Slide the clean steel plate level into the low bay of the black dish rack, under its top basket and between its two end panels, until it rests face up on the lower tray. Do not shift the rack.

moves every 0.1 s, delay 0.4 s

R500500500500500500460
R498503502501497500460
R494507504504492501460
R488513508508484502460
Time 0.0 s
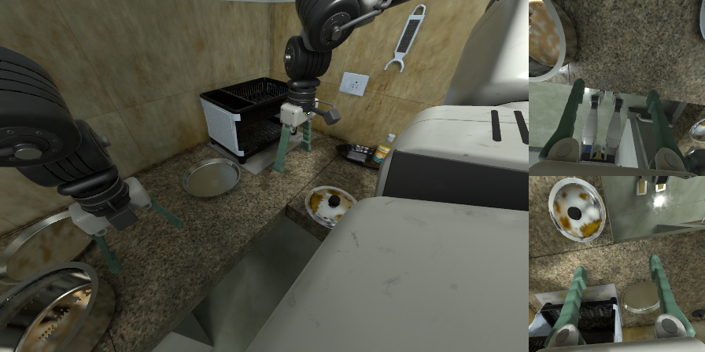C543 R519580361500600500433500426124e588478348 L431598303500600500567500574124e404493239

R482519513511477503460
R477524516514472503460
R474526517516468504460
R473527518516467505464
R473527518516467505500
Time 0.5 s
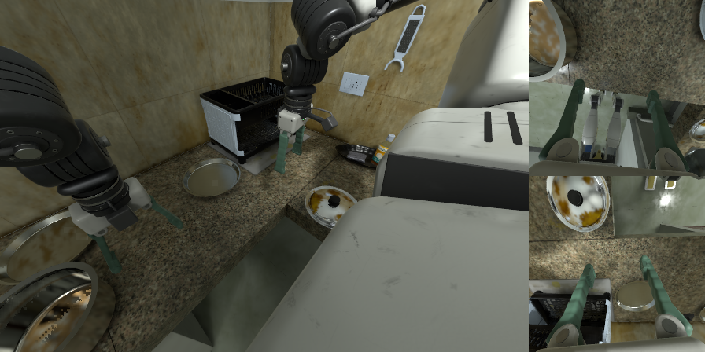C543 R515585364497600508446505416084e585478349 L431598303500600500567500574124e404493239

R474527517516467505500
R474526516516467505500
R475525516516469505500
R477522515514472504500
R479521513513473504500
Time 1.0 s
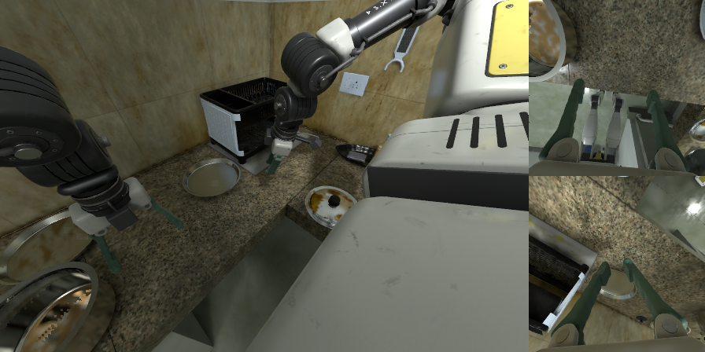C543 R501599373479593529500530404026e578484356 L431598302500600500567500574124e404493239

R479520512513474504500e519536509
R480520512513475504500e515534507
R480520512512475504500e516532505
R479520513512474504500e513533505
R480519513512475504500e507528505
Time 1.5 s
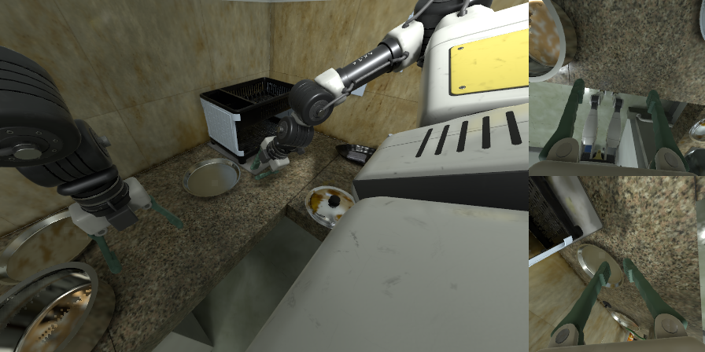C543 R488612380456583534544553428026e583502365 L431598302500600500567500574124e404493239

R485515510510480504500e501519504
R490510506507487503500e498512503
R495504502503493502500
R498501500501498501500
hold
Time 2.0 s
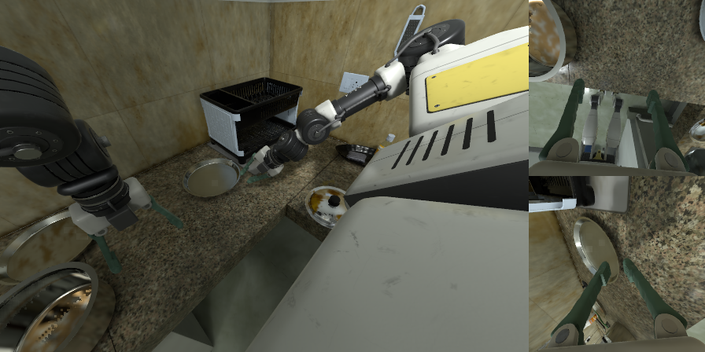C543 R478622387437573527565568467026e587517368 L431598302500600500567500574124e404492239

hold
R495506502500500500485
R489512505
R483518507
R479521507
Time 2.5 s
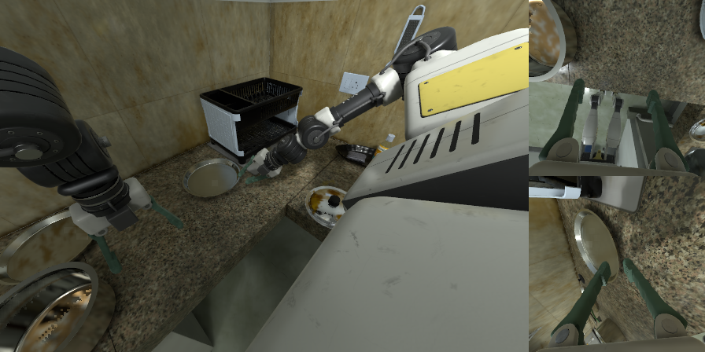C543 R476624388434571525566571476026e586520369 L431598303500600500567500574124e404493239

R482520506
R486515505
R490511504
R492508502500500501489
R495506502
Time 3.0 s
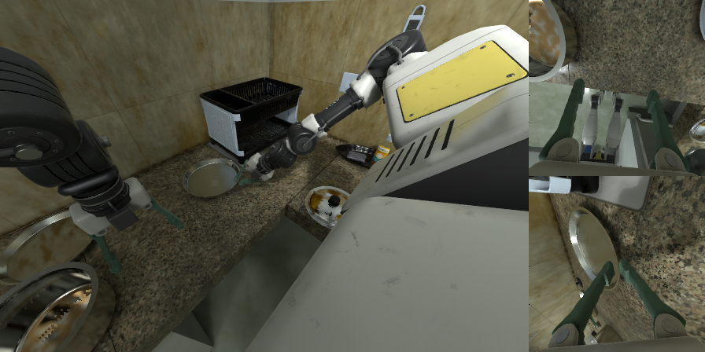C543 R468632390434571525567570476011e575522373 L431598303500600500567500574124e404493239

R497503501500500500500
R499502501
hold
hold
R500500500
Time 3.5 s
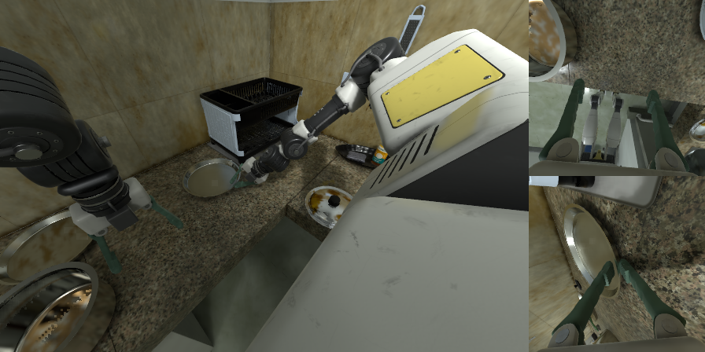C543 R464637392433570525566571476009e566525375 L431598303500600500567500574124e404493239

hold
hold
R501491500
R503481498
R508469493
R516463487501500502500
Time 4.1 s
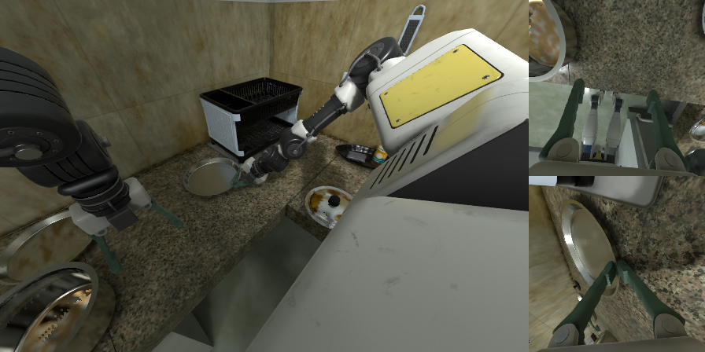C543 R463637392434571525567570476003e566525375 L431598303500600500567500574124e404493239

R527464479
R535472473
R534483474
R530491477
R527495480
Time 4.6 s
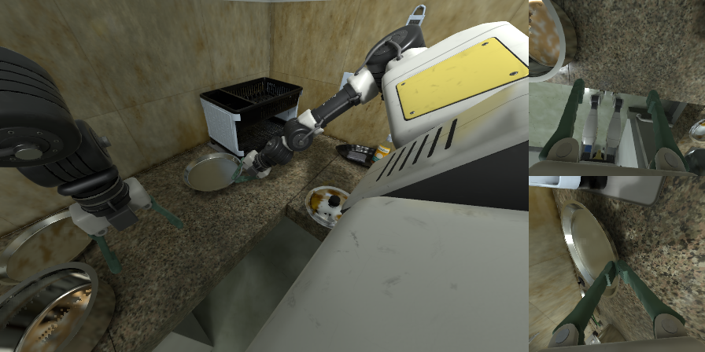C543 R467626389434571525566571475003e575519372 L431598302500600500567500574124e405493239

R523497486
R517499493
R512500497
R511500499
R511499500e521564474
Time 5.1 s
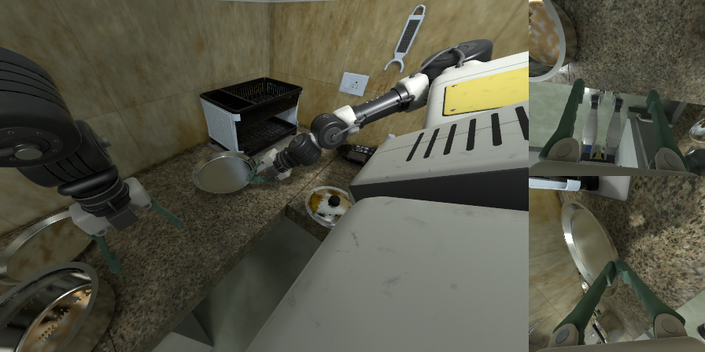C543 R484617377433570525566571476003e604526362 L431598303500600500567500574124e404493239

R513499500e515548476
R513500500e512532480
R513500499
R515500500
R526499504
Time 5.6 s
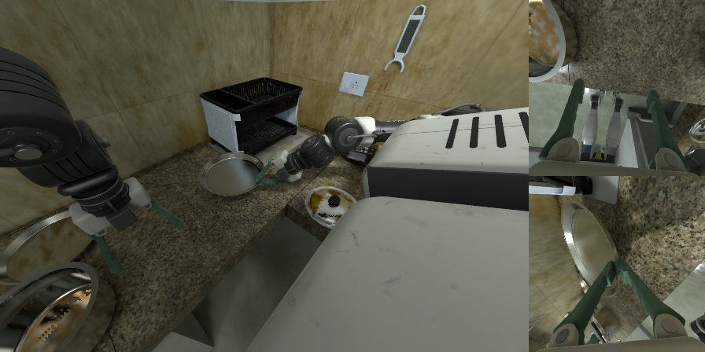C543 R492617375433570524566571476003e619554350 L431598302500600500567500574124e404493239

R539499508
R548500514500503501500
R550500521501505501500
R548500529501508500500
R545500535500511500500
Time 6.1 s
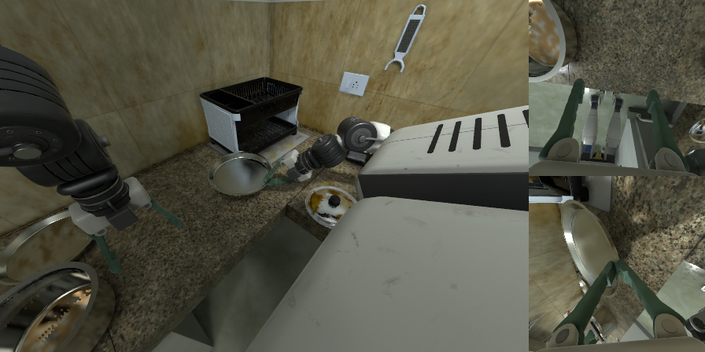C543 R501617375433570524566571476003e626567339 L431598302500600500567500574124e405492239

R543500539500513500500
R542499541501515500500
R538499540501517500500
R533499536501517500500
R525499529501514501500
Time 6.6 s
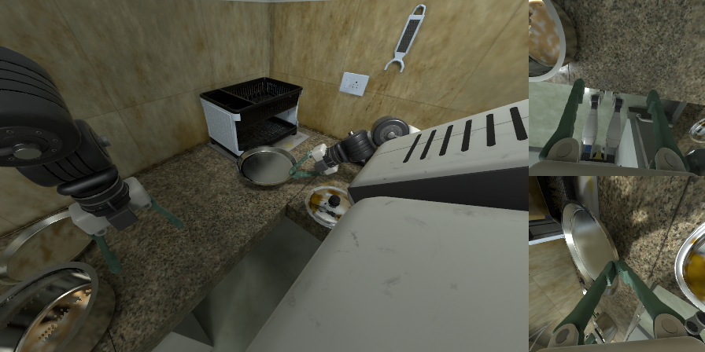C543 R527617388436570531563571469003e634577320 L431598302500600500567500574124e404493239

R517499520501510501500
R509499511501506500500
R503499504
R500499501
R499499500501500501500
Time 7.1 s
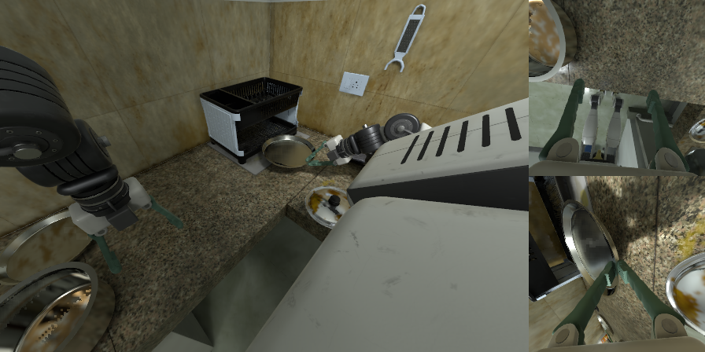C543 R546617407447570547552571453003e635578317 L431598302500600500567500574124e404493239

hold
R497500503
R491500509e498494510
R483499517
R475499525
